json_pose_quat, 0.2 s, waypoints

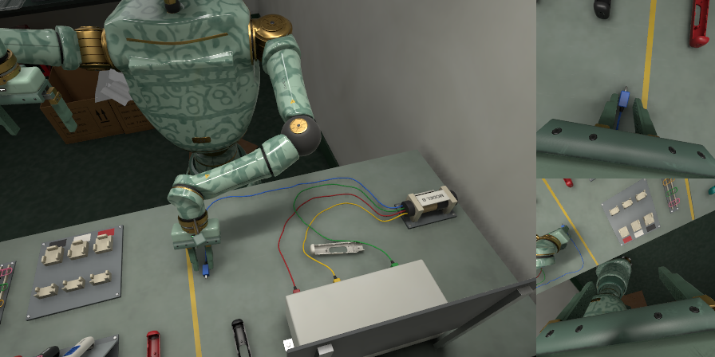R 409 -243 1183, 0 0 -100, 0 -100 0, 110. L 562 34 831, 42 3 -91, 11 -99 2, 27. Base. Camera 925 220 1614, -63 -1 -78, 3 100 -4
{"right": {"position": [0.409, -0.243, 1.183], "rotation": [0.000, 1.000, 0.000, -0.001], "gripper": 0.110}, "left": {"position": [0.562, 0.034, 0.831], "rotation": [0.004, -0.975, -0.056, -0.214], "gripper": 0.027}, "base": [0.000, 0.000, 0.000]}

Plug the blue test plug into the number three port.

{"right": {"position": [0.408, -0.242, 1.183]}, "left": {"position": [0.564, 0.033, 0.819], "rotation": [0.002, -0.975, -0.055, -0.216]}}
